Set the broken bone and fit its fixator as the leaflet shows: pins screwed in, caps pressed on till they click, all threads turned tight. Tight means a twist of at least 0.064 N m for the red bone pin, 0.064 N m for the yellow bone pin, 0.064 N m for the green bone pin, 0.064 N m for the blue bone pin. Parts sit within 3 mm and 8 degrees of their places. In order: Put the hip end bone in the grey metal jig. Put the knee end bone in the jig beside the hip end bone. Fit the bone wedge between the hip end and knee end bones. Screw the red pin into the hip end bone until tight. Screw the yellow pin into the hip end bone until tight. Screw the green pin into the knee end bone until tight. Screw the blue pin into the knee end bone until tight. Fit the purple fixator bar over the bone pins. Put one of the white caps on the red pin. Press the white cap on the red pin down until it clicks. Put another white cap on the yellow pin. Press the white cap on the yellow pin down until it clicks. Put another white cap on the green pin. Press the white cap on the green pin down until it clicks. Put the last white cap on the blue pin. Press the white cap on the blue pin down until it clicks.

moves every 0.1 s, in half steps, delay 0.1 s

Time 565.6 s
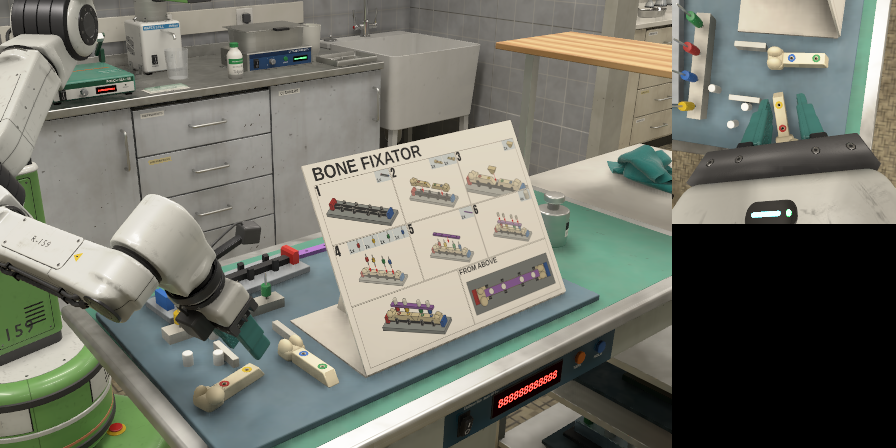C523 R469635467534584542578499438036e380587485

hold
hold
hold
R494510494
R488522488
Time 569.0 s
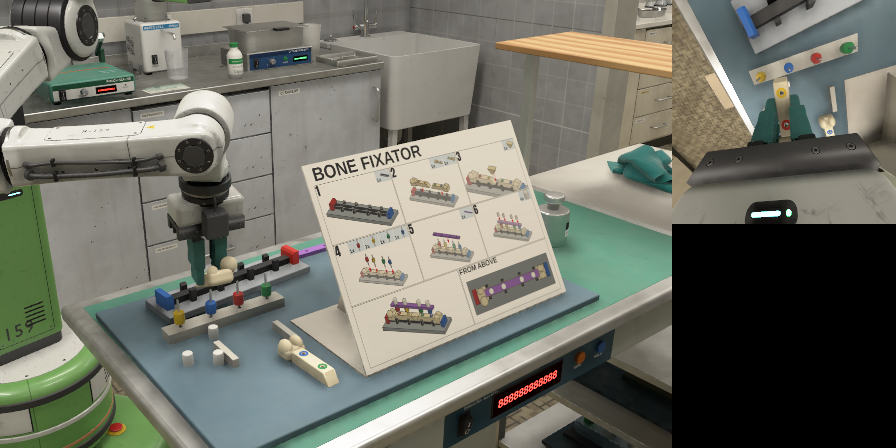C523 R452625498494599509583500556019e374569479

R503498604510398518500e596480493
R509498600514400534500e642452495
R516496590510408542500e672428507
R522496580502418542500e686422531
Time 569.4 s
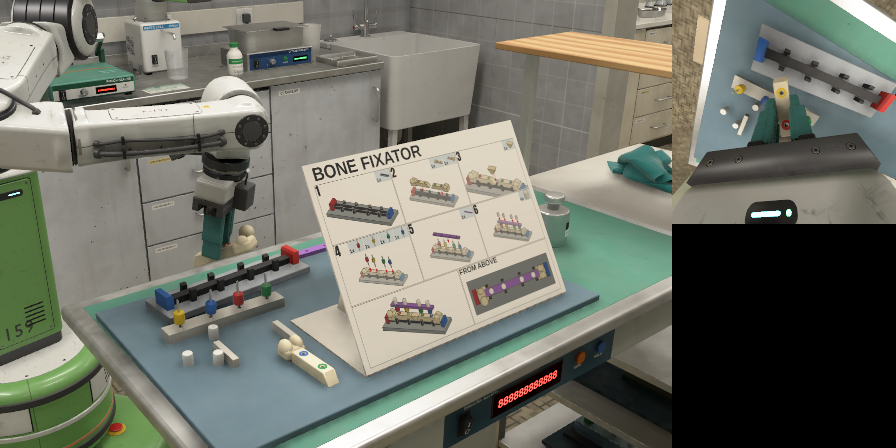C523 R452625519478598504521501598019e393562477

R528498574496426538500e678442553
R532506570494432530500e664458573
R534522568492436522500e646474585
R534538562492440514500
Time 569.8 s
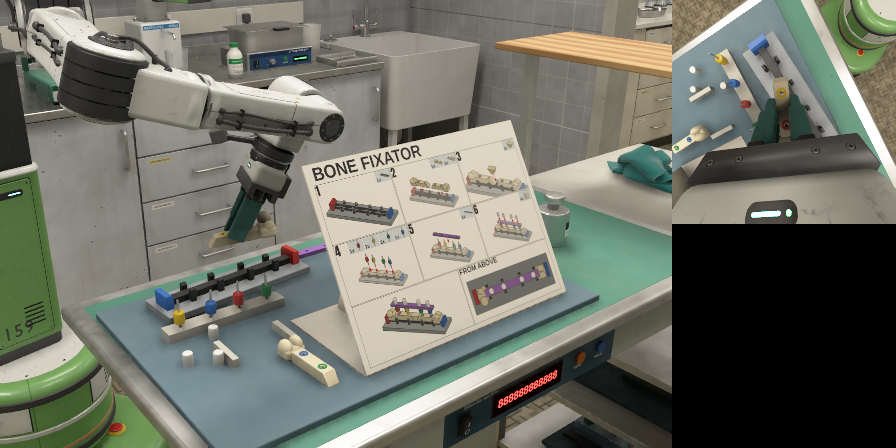C523 R457625535455588483465500594019e430549487

R526544542496456506500
R514542520500472500500
R504526506
R500508502500496500500
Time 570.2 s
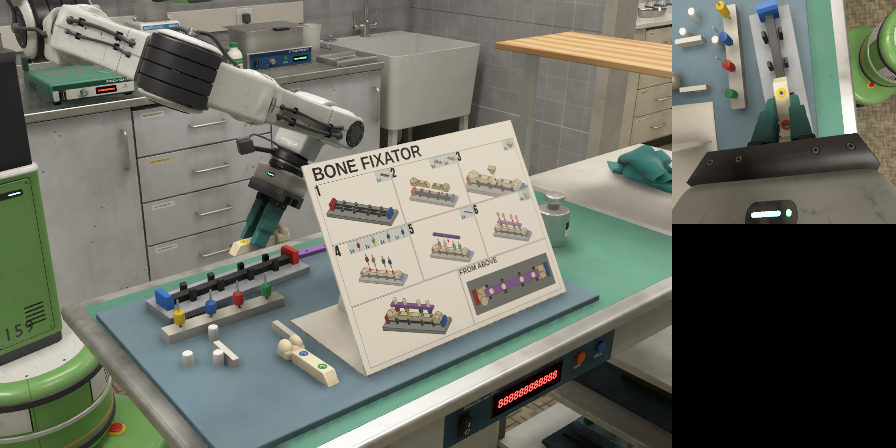C523 R463633544458584465436500577019e448551500

hold
hold
hold
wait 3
R500512498
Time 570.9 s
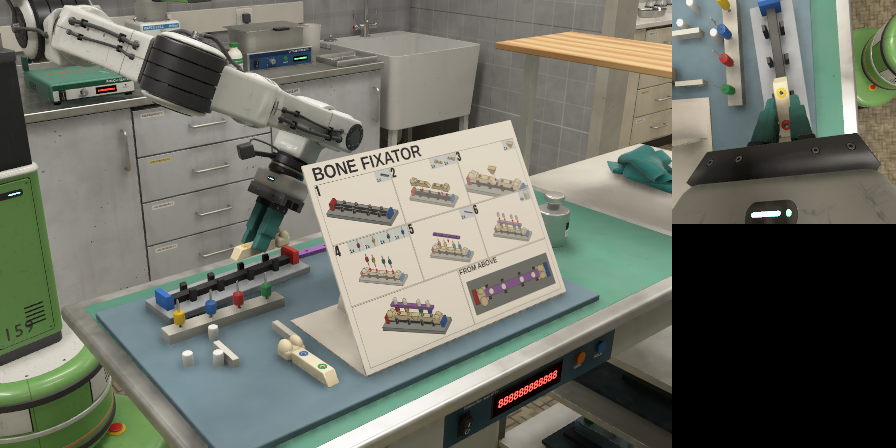C523 R463635545459584464434500575019e448552501

R500526498
R500526498
R500518500
R500514500
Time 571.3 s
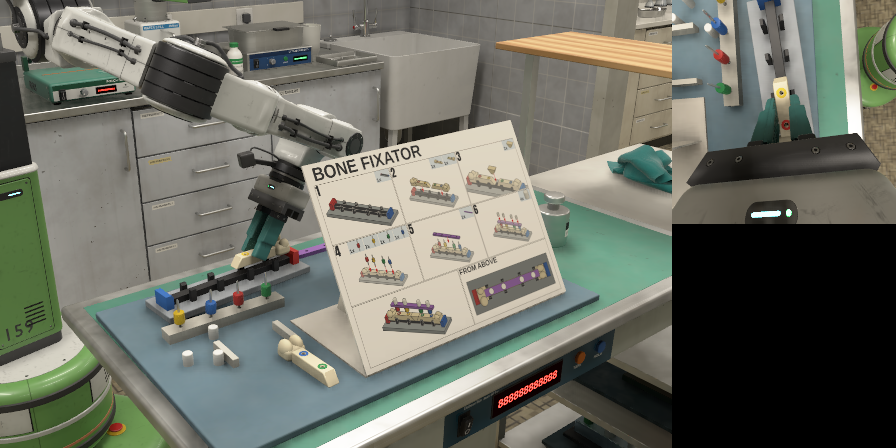C523 R463639544458584464434500575019e449554501

R500516500
R500518500
R500516500
hold
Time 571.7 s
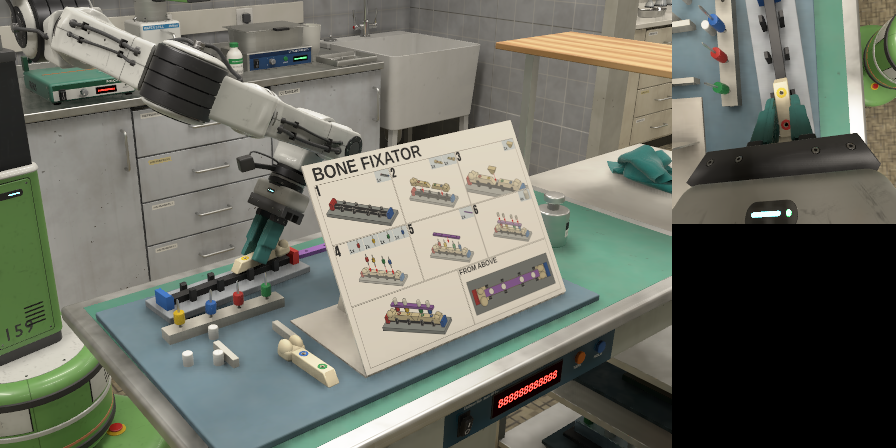C523 R463640544459584465434500575020e448555501

hold
R500498500
R500484500
R498472500
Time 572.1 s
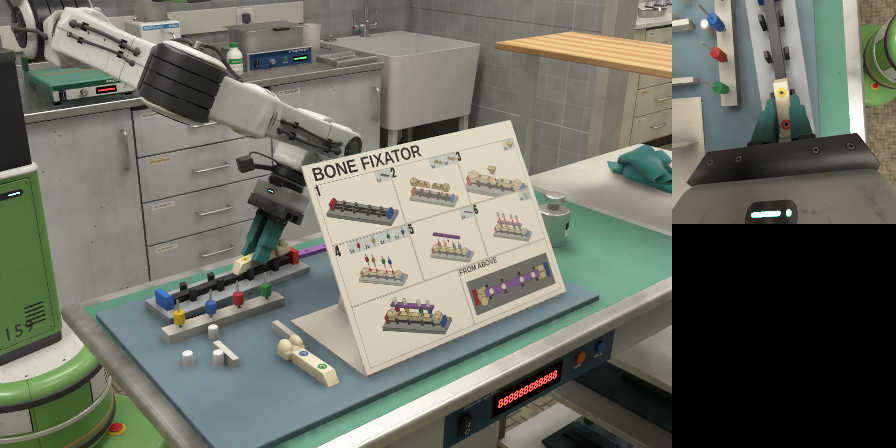C523 R463640544459584465434500575019e448555501

R498470500
R500482500
hold
hold
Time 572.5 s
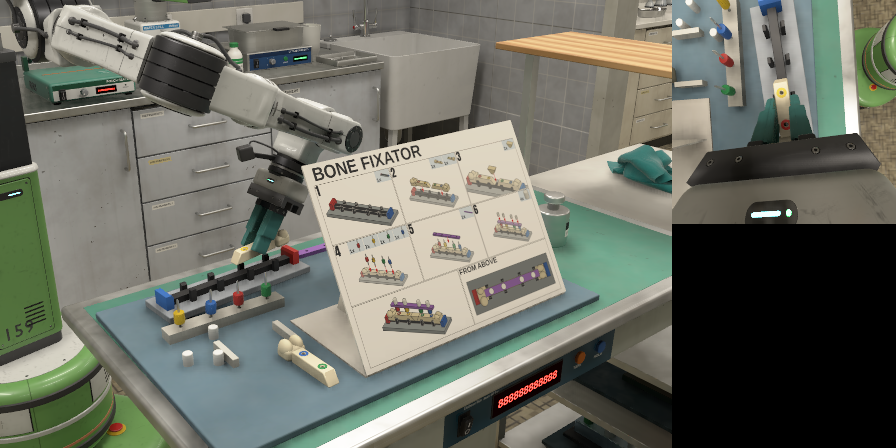C523 R463635544459584464434500575019e448552500

R500510502492500508500
R502520502486500514500
R502522502490500510500
R500518500
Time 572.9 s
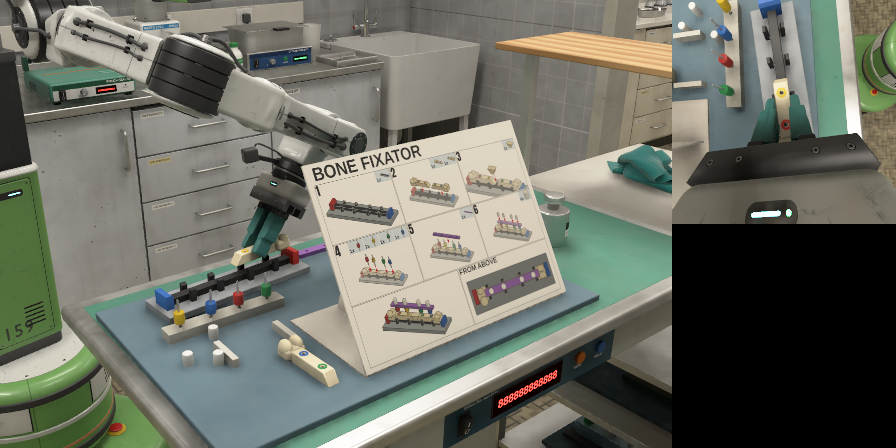C523 R463637544454580460434500575019e452554504

R498514498
R500512500500500500500
R500508498
R498506500
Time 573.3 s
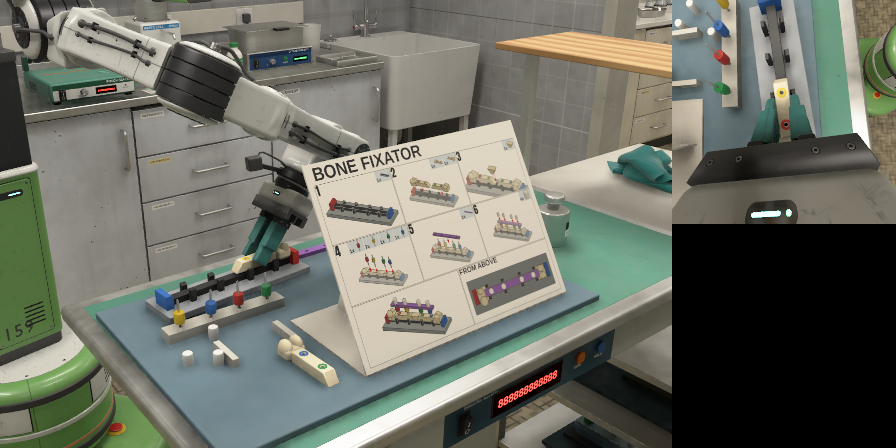C523 R463641544453578459434500575019e453556505

R498502500
hold
hold
R498502500500500500512
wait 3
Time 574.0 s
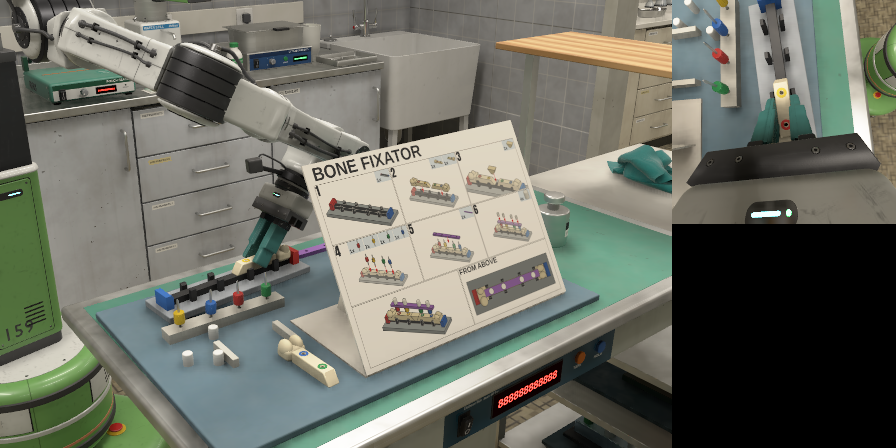C523 R463641544453578459434500575019e453556506

hold
hold
hold
hold
R500490500
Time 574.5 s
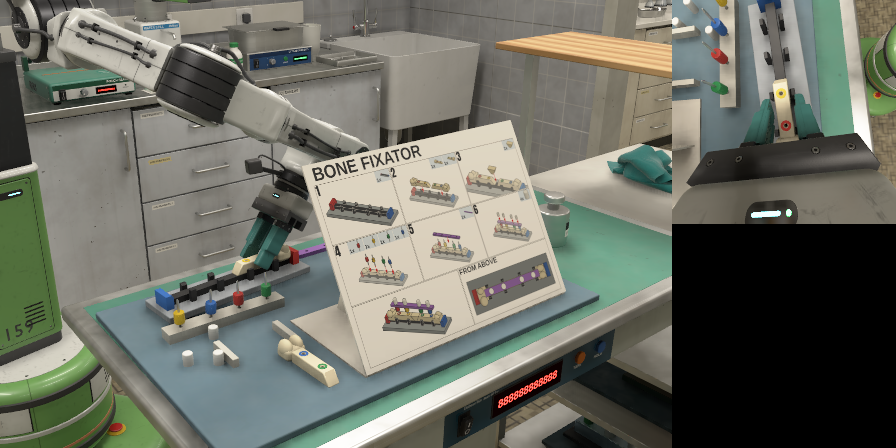C523 R463642544453578459434500575031e453557505

R500472500
R500448500e502456496
R500424500e506428500
R500412500
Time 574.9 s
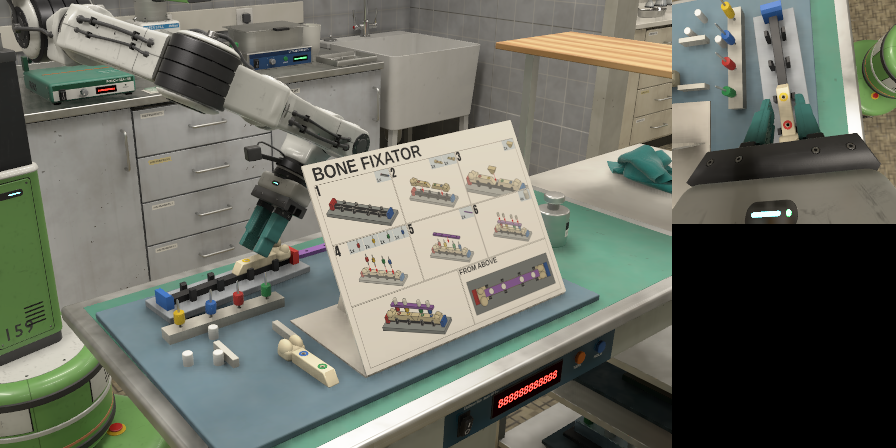C523 R463634544453578459434500575031e453552505

R500416500
R498432500
R498450502
R500470500
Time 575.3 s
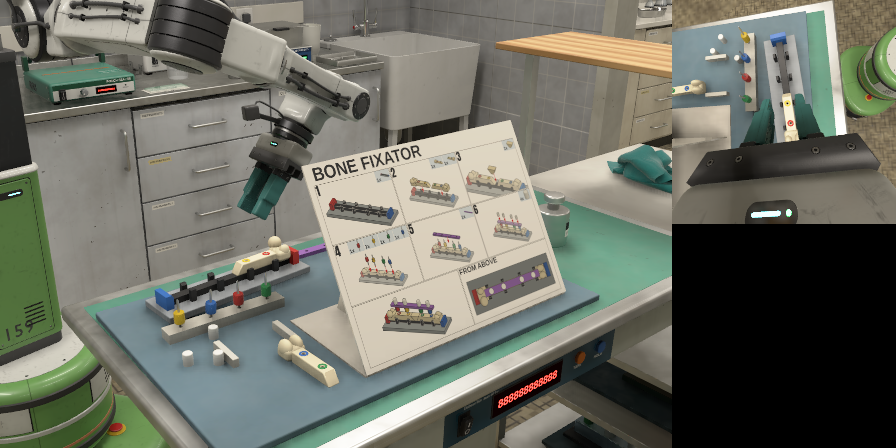C523 R463618544454579459434500575031e451539503

R500486500
hold
hold
hold
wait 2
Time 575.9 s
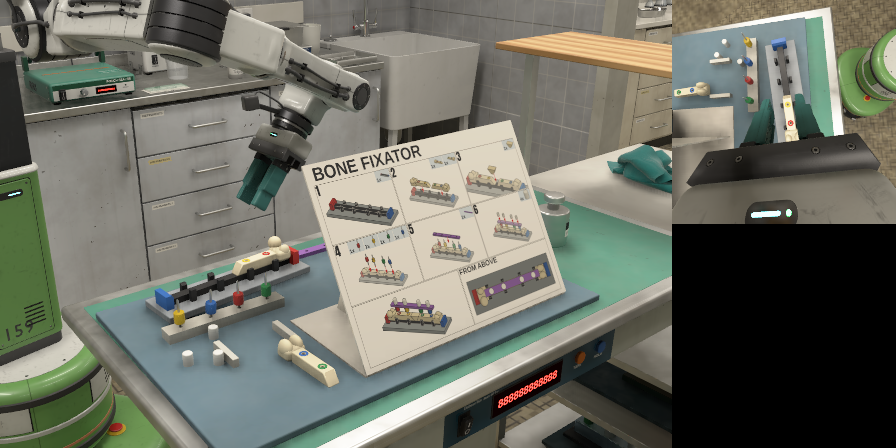C523 R463615544453578459434500575031e451536503

R500500500
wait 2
R500500500 B499502500
B495510500
B491520500
B487528500
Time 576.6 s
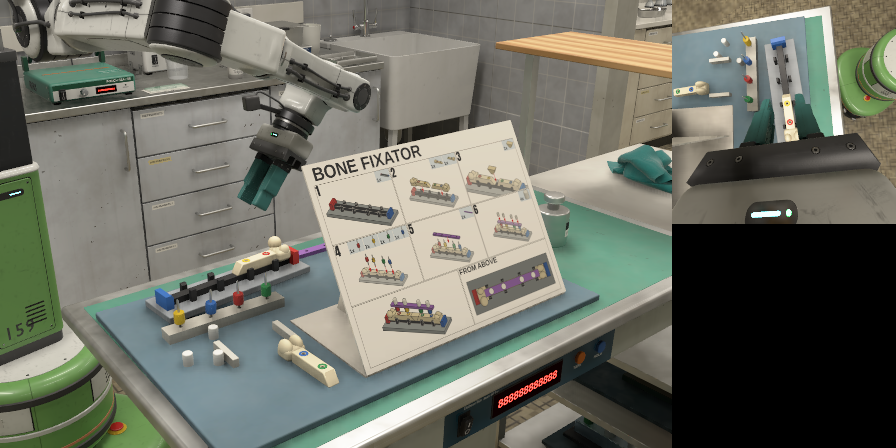C523 R463615546453579459434500576031e452536505

B484534500
B482537499
B482537499
B484533500
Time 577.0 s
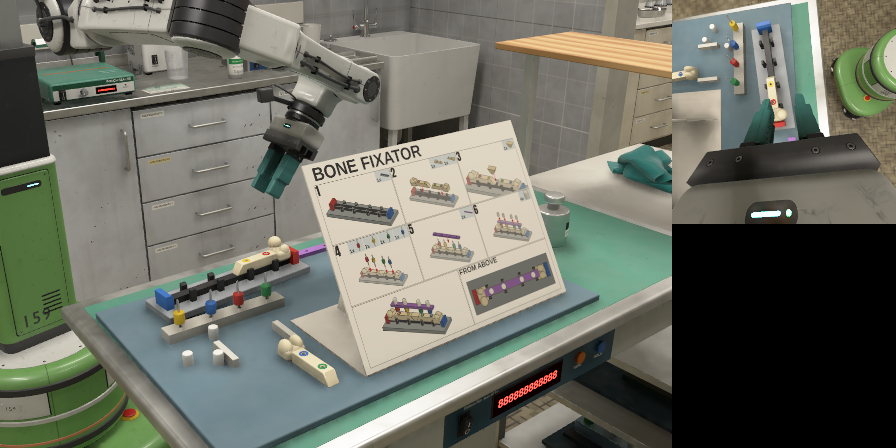C523 R468615561453578459435500576031e456536520

B487527500
B491519500
B496509500
hold
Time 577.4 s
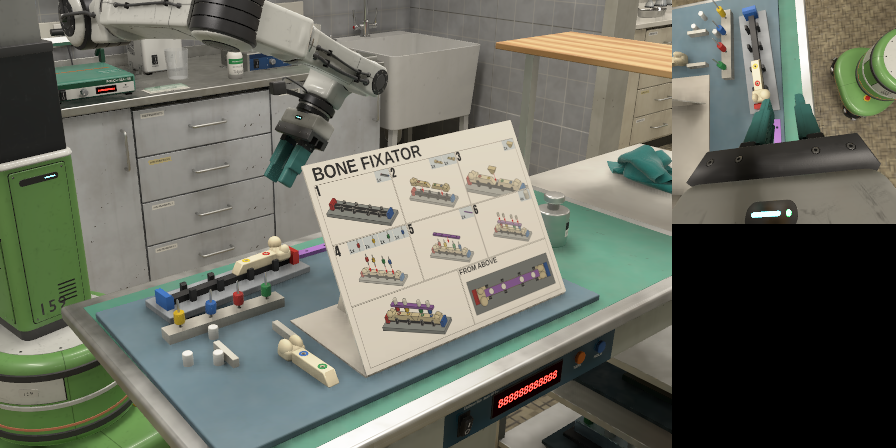C523 R472615574453578459435500576031e460536533

hold
hold
R482504482500508500505
R464508464500522500500
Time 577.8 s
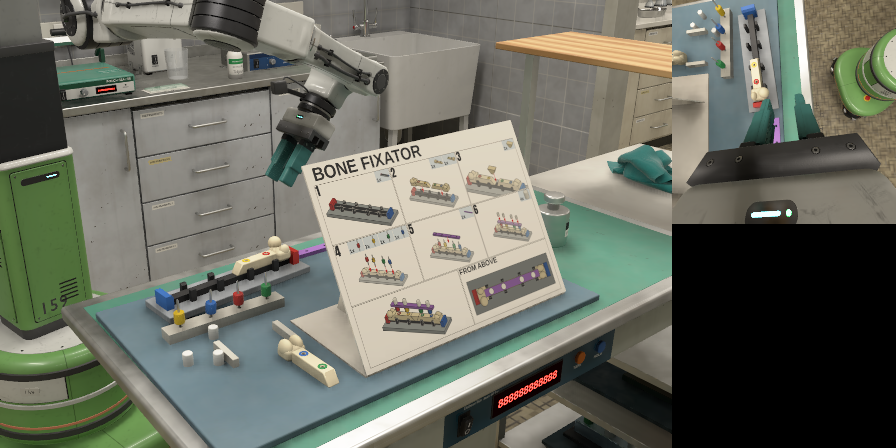C523 R472615574453578459435500576031e460536533

R448514448502544498500
R440516444502562496500
R440516444504570492500
R448516450504572486500
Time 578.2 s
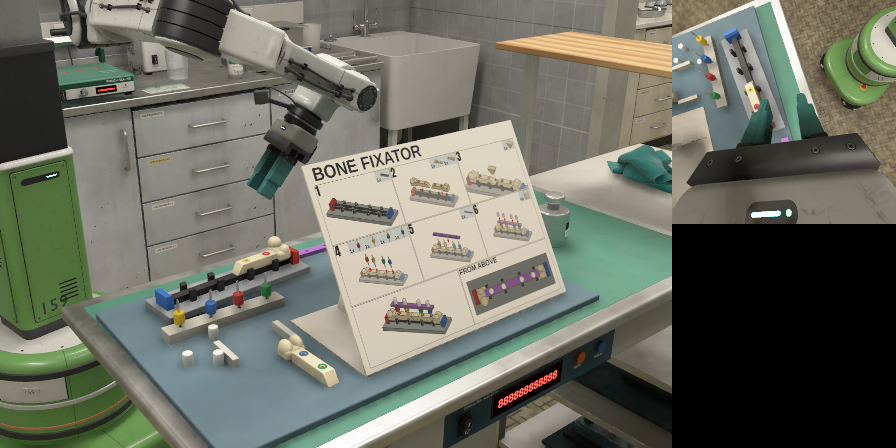C523 R464617566446579472454500589036e446538521

R456516454502572482500
R462514458500570478500
R470512458496570476500
R476514456494570474500
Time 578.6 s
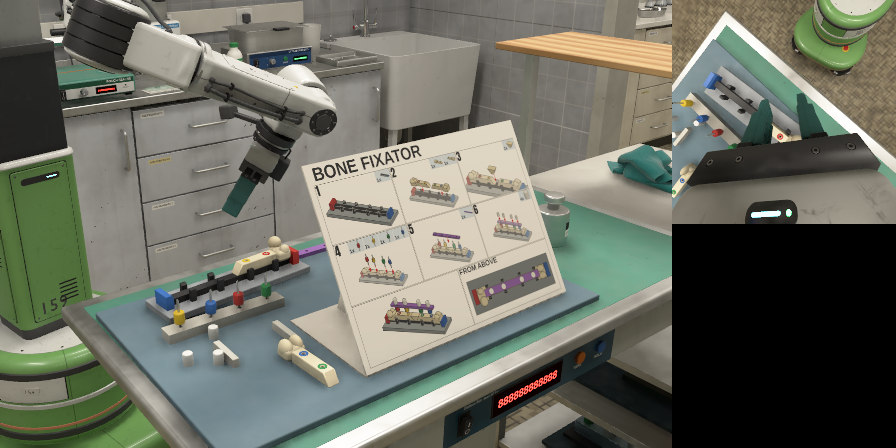C523 R453621555450586505511500599036e419539508

R480516450488574472500
R480516444484580472500
R484514434478590474500
R488514426474598478500
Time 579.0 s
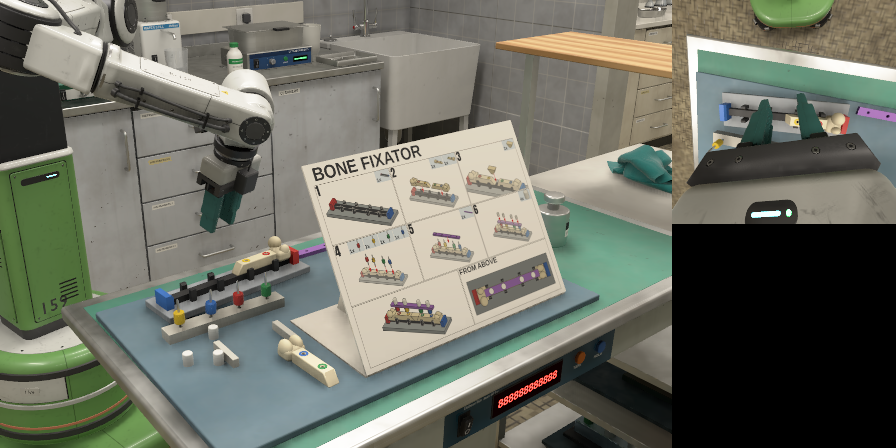C523 R448624544476595519563501578036e390539505

R496514420474602486500
R502514418478606492500
R512514420488608496500
R520512424500608498500
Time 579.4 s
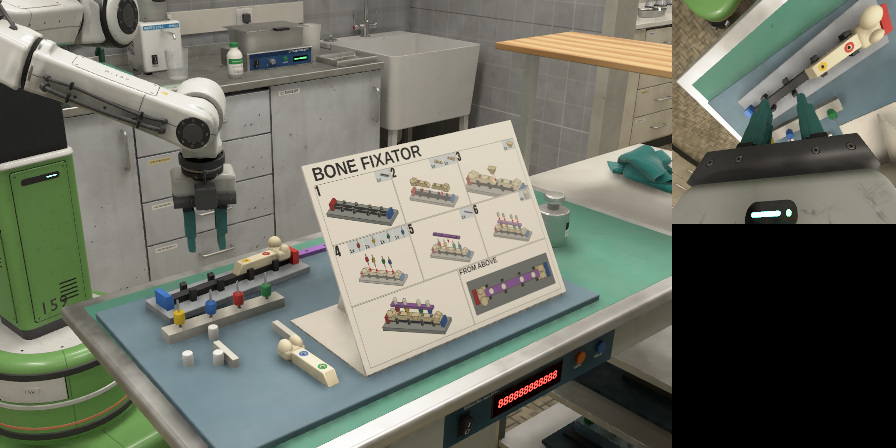C523 R447628527498599510599501514036e373537507

R532512430512606494500
R542510436520604488500
R552506442526602478500
R558504446526598470500
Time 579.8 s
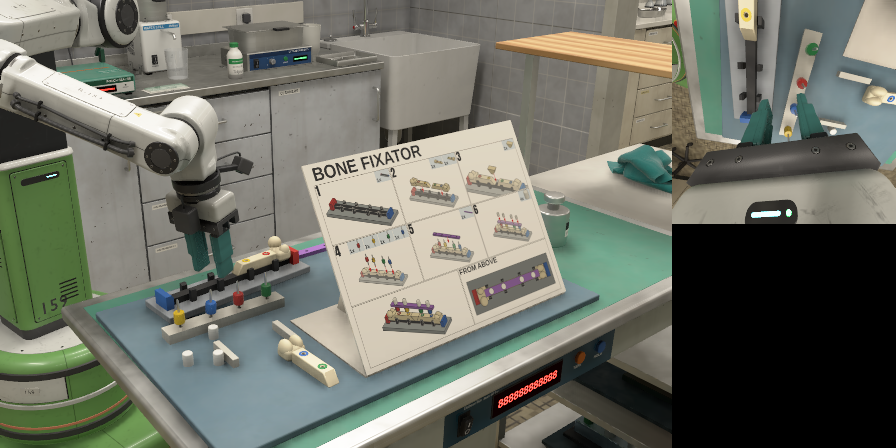C523 R453630512511598514580500440036e369543508

R556502452520584468500
R554502456512572468500
R552500458508566466500
R552500456504566466500
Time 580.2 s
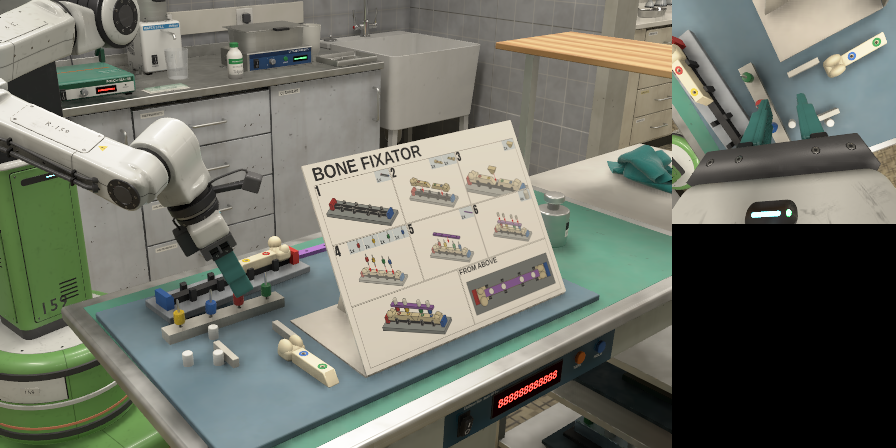C523 R464631501541590512528500404036e363554511

R552500454498566468500
R550500454496564470500e506524502
R550498454494560474500e512554506
R550500452492560478500e522576510
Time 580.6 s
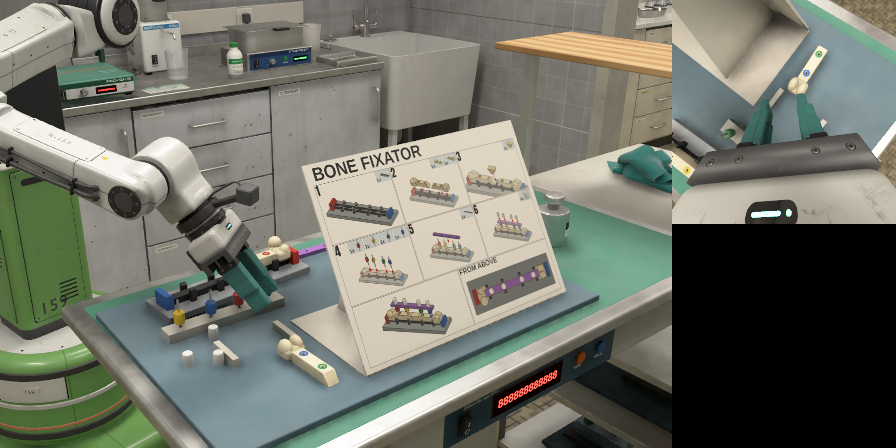C523 R474631492559580491485500401036e362559512

R552504444490562482500
R556508436488566486500
R550516442490560490500
R534522460494546494500
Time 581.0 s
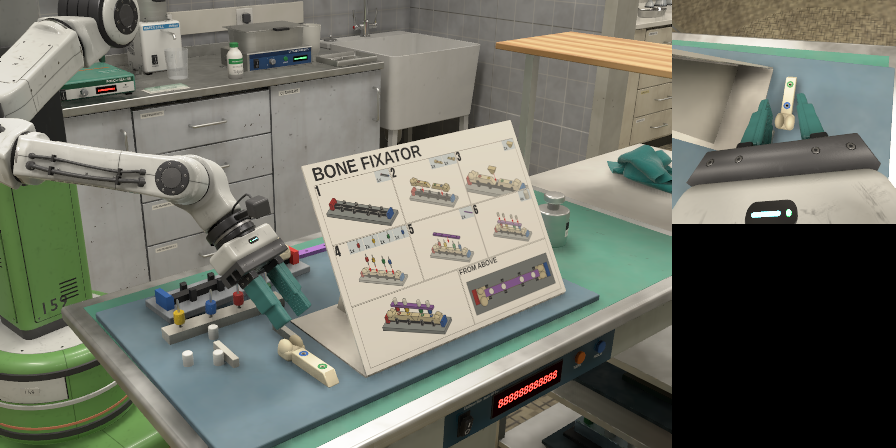C523 R486633479557569456438501421036e371577514

R518520476496528498500
R508510492
hold
hold
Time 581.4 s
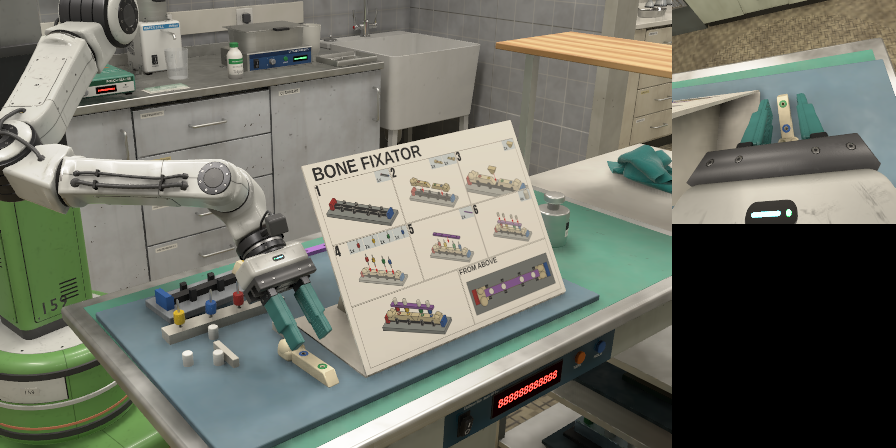C523 R490637472547566442422501437036e380586516

hold
hold
hold
R502498500
hold
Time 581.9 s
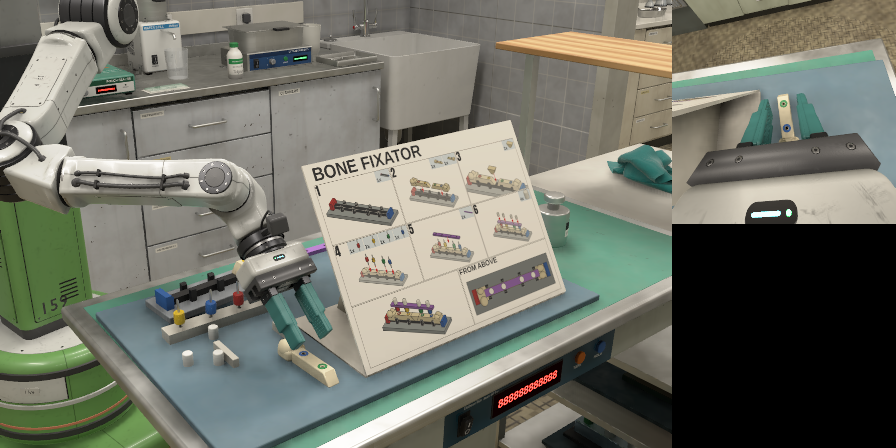C523 R490637473547566442422500437036e380586516

hold
hold
R502522502
R504544506
R504550506e510518508
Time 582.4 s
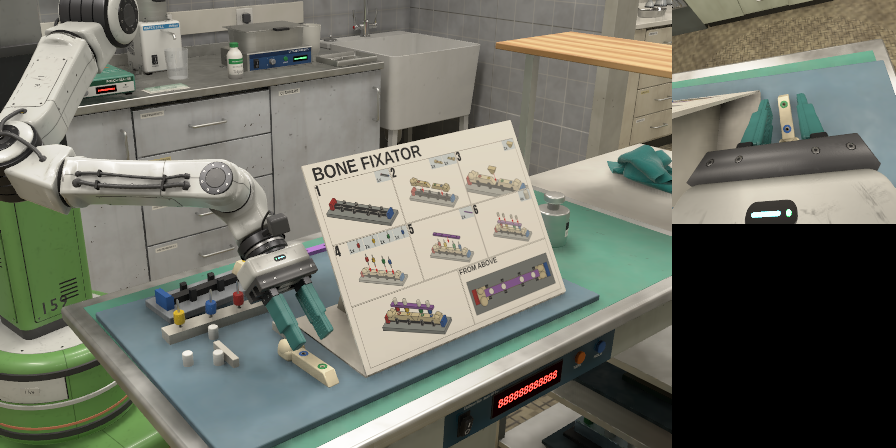C523 R491639473547566442422500437036e381587517

R500542502e508512506
R500524500e504508504
R500508500500500502500e502506502
hold
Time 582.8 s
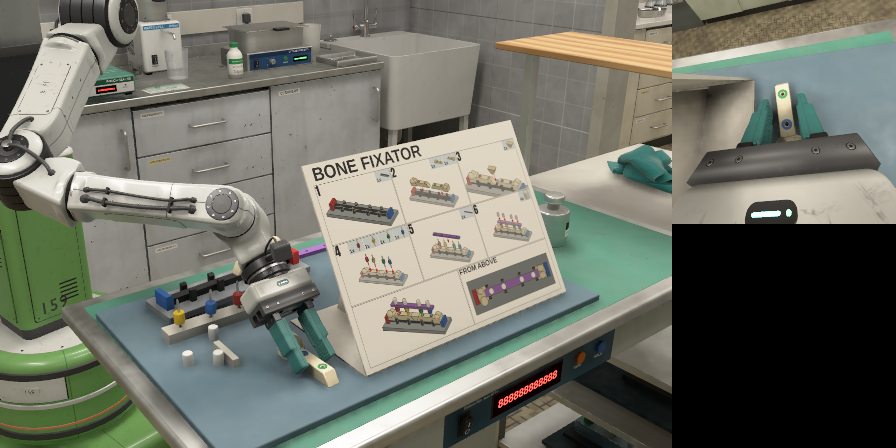C523 R491647473547566442422500437036e382591518

R500498500500500500464
hold
hold
hold
hold
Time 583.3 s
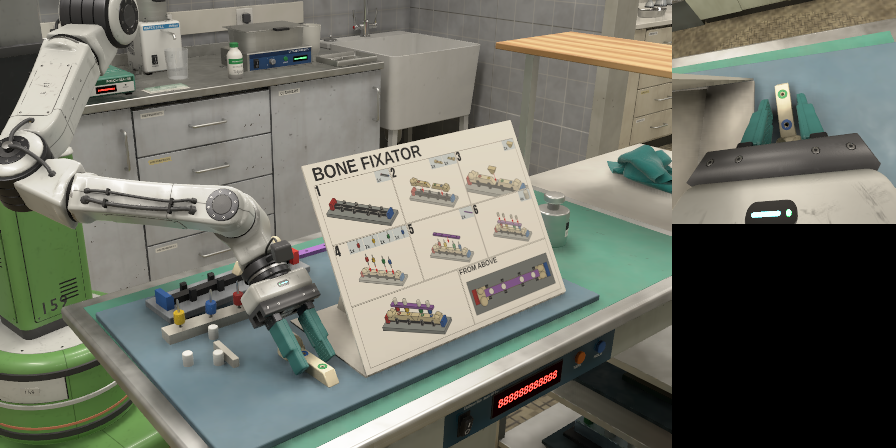C523 R491647473547566442422500437032e382591518

hold
hold
hold
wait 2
R500484502
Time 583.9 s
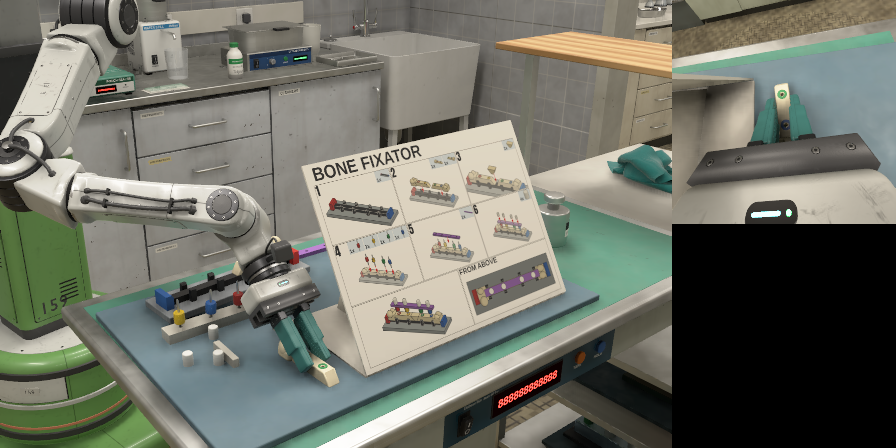C523 R491647473547566442422500437020e382591518

R498468496500498500500
R494452474500492500500
R490444452502484502500
R480438444506474508500
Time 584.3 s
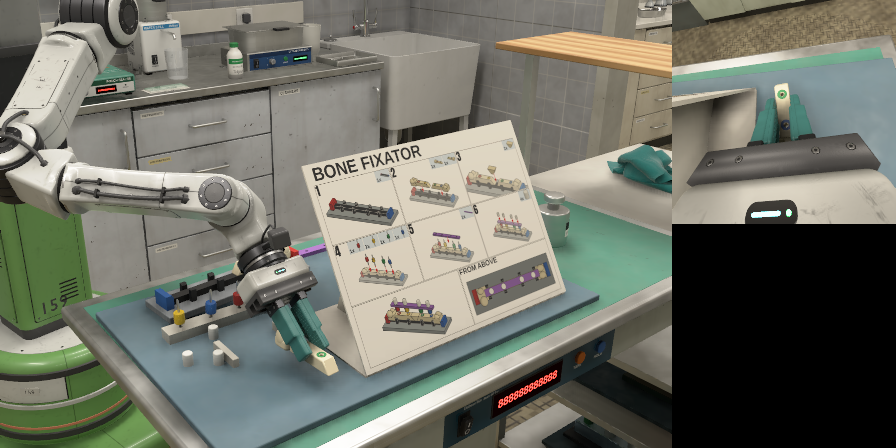C523 R491640470549567444425500434020e381587516

R474434450510466512500
R462436472514460516500
R442450522520452528500
R426468570520444536500
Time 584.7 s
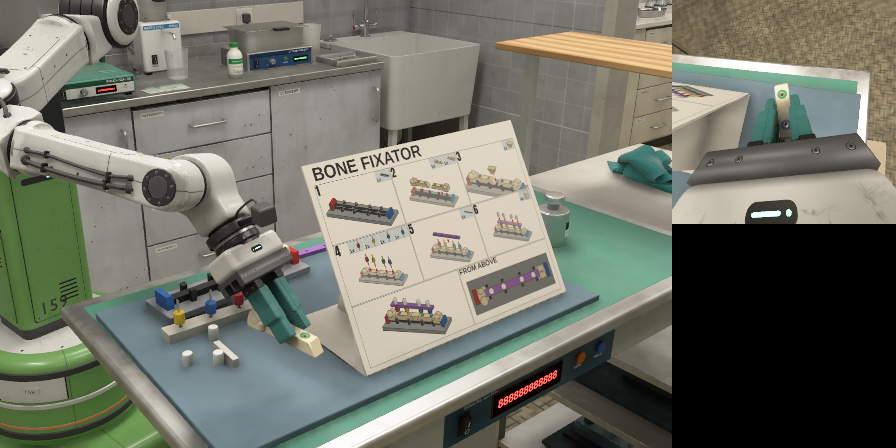C523 R484627462554576463444499417020e376568510

R427488602518438538500
R431502614512434532500
R433504620506430516500
R435504622504428496500
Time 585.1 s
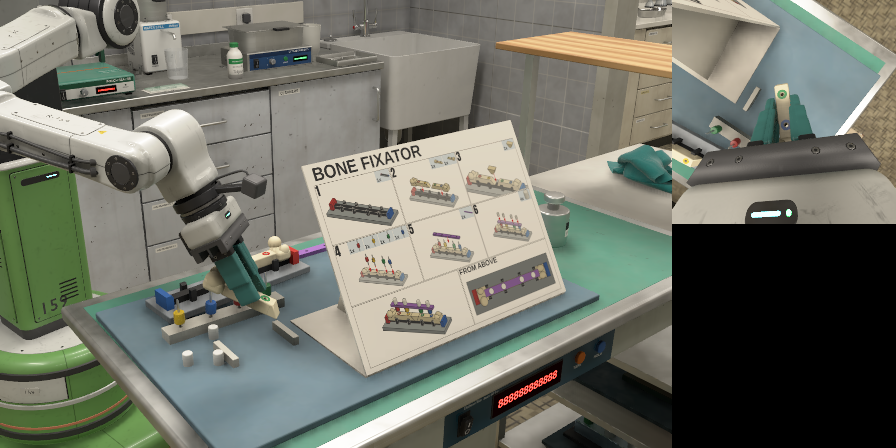C523 R471624480544589490480499402020e367558510

R439502620506432474500
R445498618510436462500
R443498620516440460500
R443508618518444464500
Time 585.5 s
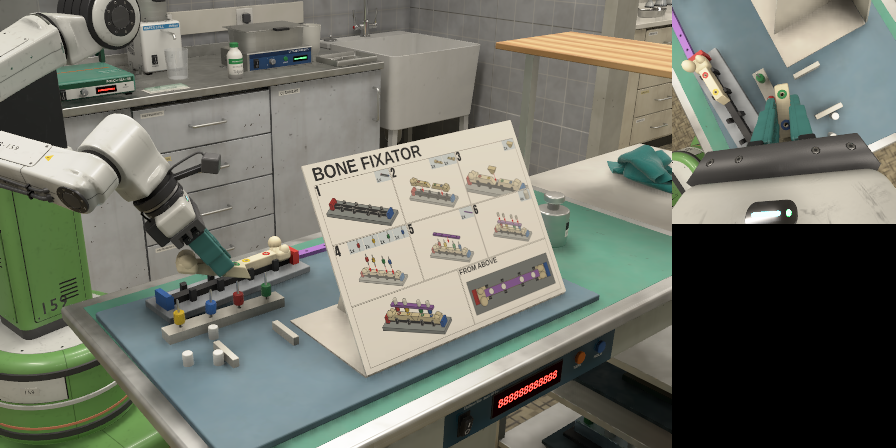C523 R456624507557580521534500406020e347569521

R445528608514450474500
R454542586510460486500
R472548552506472494500
R488542524502484498500
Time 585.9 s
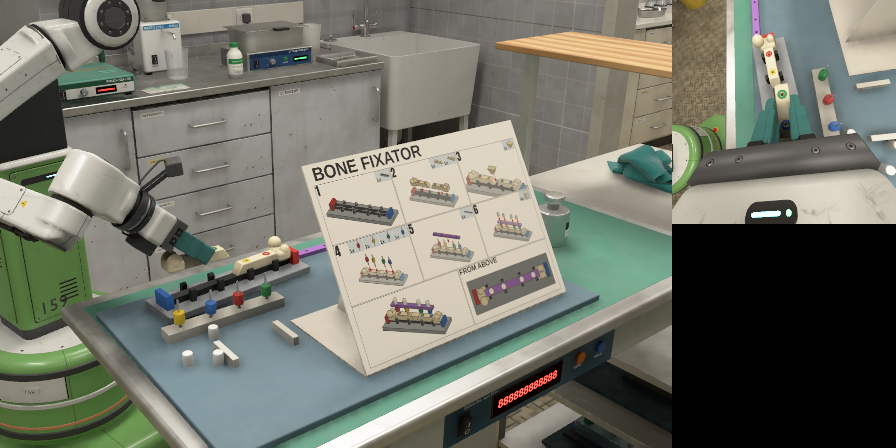C523 R446630527559567546562500421020e338585536

R496524510
R498506504500498502500
hold
hold
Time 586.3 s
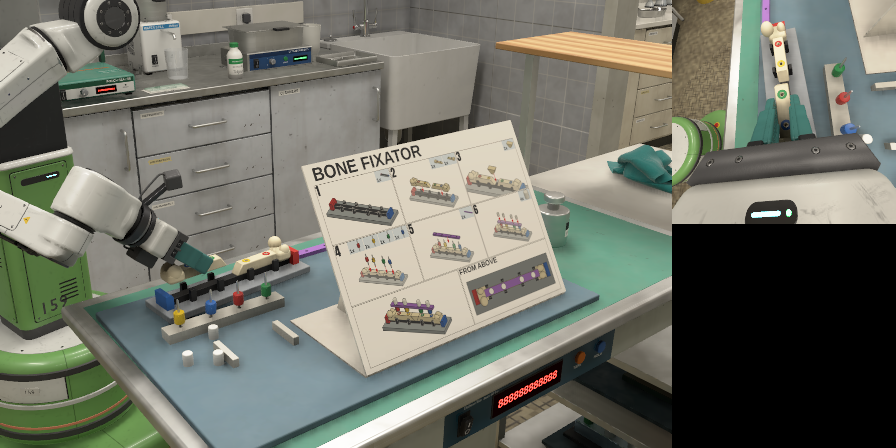C523 R445634529556567549566500424020e338588537

R504510502
R506522502
R504524502
R502518502
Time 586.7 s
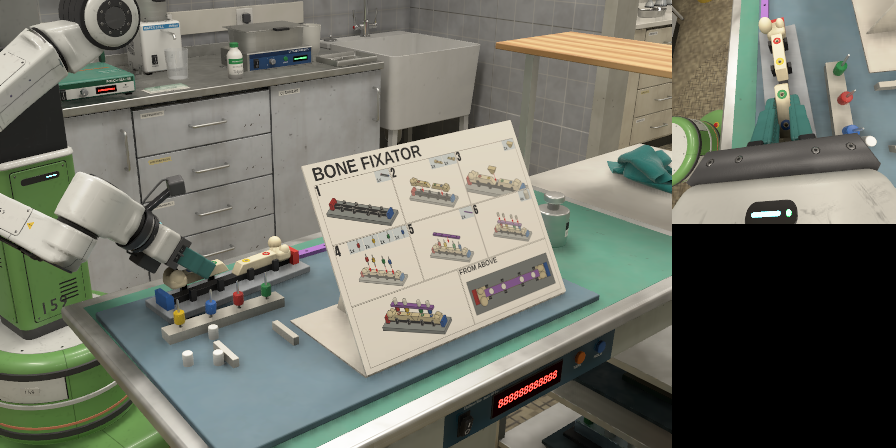C523 R446636529556567549566500425020e339589537

R502514500498500500500
R502512502
R500510502e504508504
R502506502e504510504
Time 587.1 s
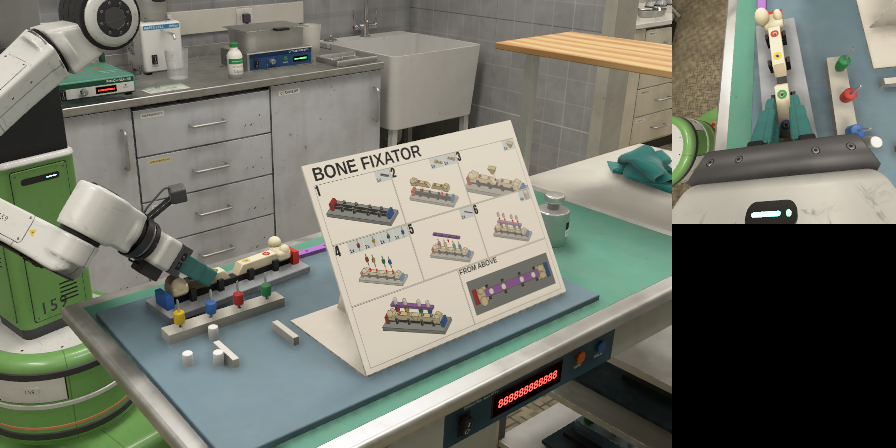C523 R446640529556567548565500424020e340590538

hold
hold
hold
R500500500500500500500
hold
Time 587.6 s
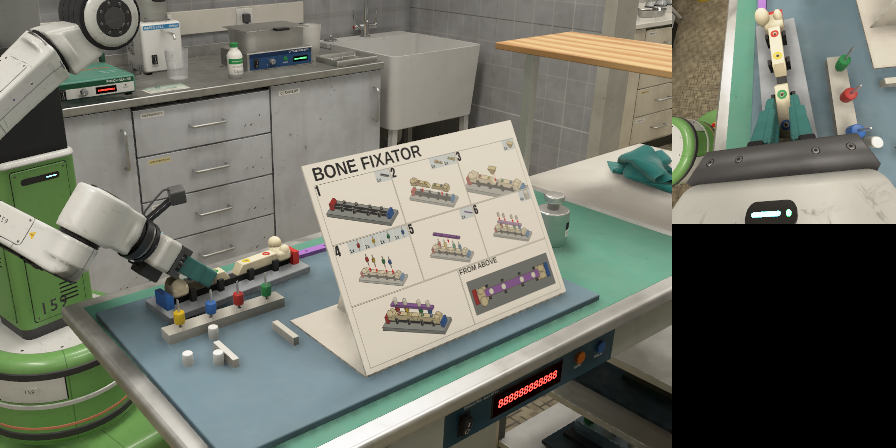C523 R446640529557566549566500424020e340592539

hold
hold
R500500500500500500512
hold
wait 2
